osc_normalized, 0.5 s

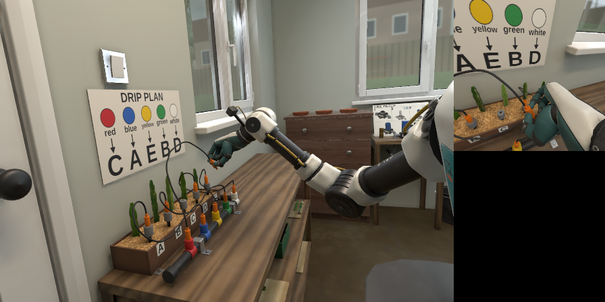R 652 -398 204, 36 44 -82, 86 -50 11, 3, tips 18 34 107, 18 58 108, 6 46 61, -10 44 55, -23 42 50. Base. Camera 191 327 409, 48 -86 -18, -88 -47 -8

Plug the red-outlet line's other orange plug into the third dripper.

[0.395, 0.404, -0.170, 0.605, -0.274, -0.156, 1.00, 0.009, 0.059, -0.048, 0.012, -0.050, -0.053, 0.000, -0.006, 0.005, 0.001, -0.006, 0.008, 0.004, 0.000, 0.006, 0.000, 0.000, 0.000]
